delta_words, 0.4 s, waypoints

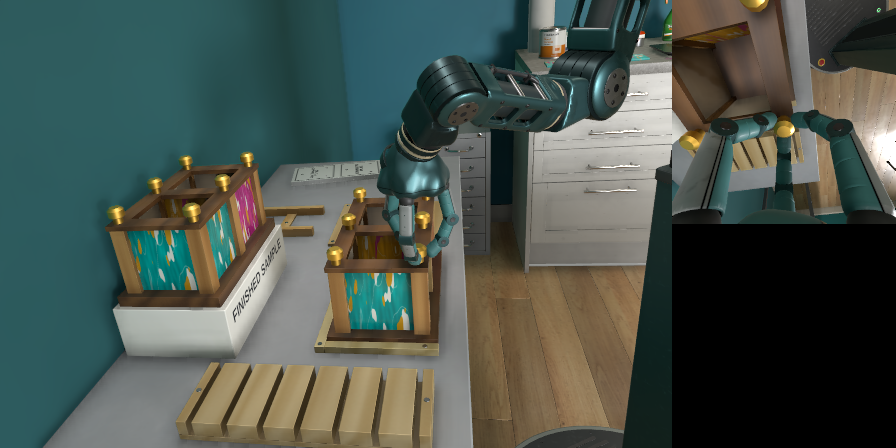R 78 368 714, 0 100 0, 62 0 -78, 19, tips 0 -19 152, 16 9 152, -15 9 152. Base. Camera 525, -4 40 91, 99 11 0

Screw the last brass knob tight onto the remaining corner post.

R up 1 ccw 52 close 13t500503499i494497497m506496497 B500500500
